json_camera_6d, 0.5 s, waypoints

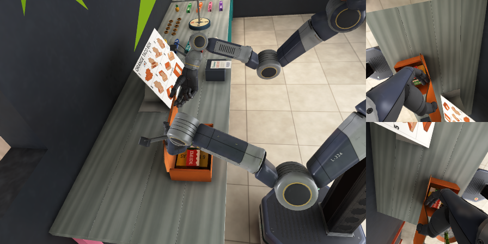R -31 -88 984, -49 82 -29, 23 44 87, 53, tips 17 12 125, 22 79 125, 6 81 125, -10 40 67, -21 39 59. L -53 40 859, -27 -40 88, -15 -88 -45, 54, tips 17 -11 124, 23 -80 125, 6 -81 125, -10 -41 67, -21 -39 60. Base. Camera 874, -12 -70 -70
{"right": {"position": [-0.031, -0.088, 0.984], "rotation": [-0.840, -0.363, 0.404, 0.227, 0.441, 0.868], "gripper": 0.053, "thumb": [0.017, 0.012, 0.125], "index": [0.022, 0.079, 0.125], "middle": [0.006, 0.081, 0.125], "ring": [-0.010, 0.040, 0.067], "little": [-0.021, 0.039, 0.059]}, "left": {"position": [-0.053, 0.040, 0.859], "rotation": [-0.951, 0.250, -0.183, -0.146, -0.883, -0.445], "gripper": 0.054, "thumb": [0.017, -0.011, 0.124], "index": [0.023, -0.080, 0.125], "middle": [0.006, -0.081, 0.125], "ring": [-0.010, -0.041, 0.067], "little": [-0.021, -0.039, 0.060]}, "base": [0.000, 0.000, 0.000]}

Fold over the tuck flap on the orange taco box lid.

{"right": {"position": [-0.019, -0.071, 0.991], "rotation": [-0.869, -0.494, -0.026, -0.120, 0.160, 0.980], "gripper": 0.056, "thumb": [0.013, 0.012, 0.125], "index": [0.025, 0.082, 0.126], "middle": [0.006, 0.081, 0.125], "ring": [-0.010, 0.040, 0.067], "little": [-0.021, 0.039, 0.060]}, "left": {"position": [-0.040, 0.049, 0.874], "rotation": [-0.925, -0.175, -0.337, 0.263, -0.936, -0.235], "gripper": 0.055, "thumb": [0.014, -0.011, 0.124], "index": [0.024, -0.082, 0.125], "middle": [0.006, -0.082, 0.125], "ring": [-0.010, -0.041, 0.067], "little": [-0.021, -0.039, 0.059]}, "base": [0.000, 0.000, 0.000]}
